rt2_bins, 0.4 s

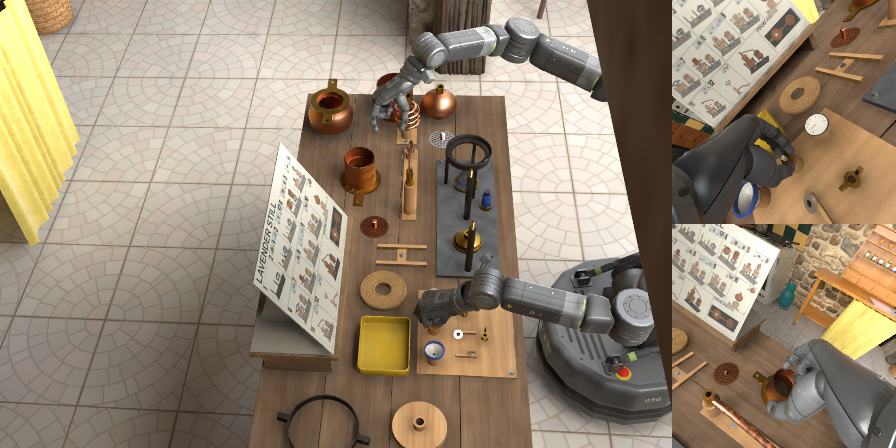R 732 -194 232, 4 26 -96, 100 -2 3, 34, tips 15 13 124, 15 81 126, 6 43 75, -10 40 66, -21 39 60. L 691 296 48, 3 -2 -100, -90 43 -4, 10, tips 14 -34 125, 24 -58 126, 6 -61 125, -10 -40 60, -21 -40 54. Base. Camera 942 1357 1636, -2 -66 -75, -99 10 -5

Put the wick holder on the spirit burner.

0 128 128 128 128 128 128 163 128 128 128 128 128 128 128 128 128 128 128 128 128 128 128 128 128 137 128 128 128 255 128 128 128 128 128 128 128 128 128 128 128 127 128 127 126 128 128 128
